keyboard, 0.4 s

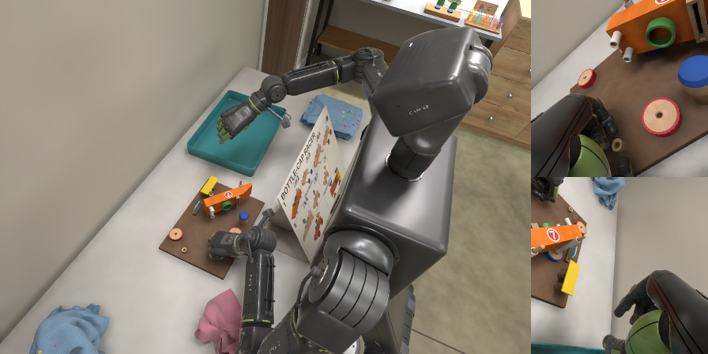R -41 786 770, -37 91 18, -67 -13 -74, 13, tips 15 27 124, 15 67 125, 6 43 74, -10 40 66, -21 39 60. L -21 956 453, -1 100 0, 91 1 -41, 14, tips 17 -26 106, 17 -67 107, 7 -43 74, -10 -40 67, -21 -39 60. Base. Camera 963, 8 78 62, 99 -11 0

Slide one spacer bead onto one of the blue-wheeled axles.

L> x6 thumb 0 -4 1 index 0 4 0
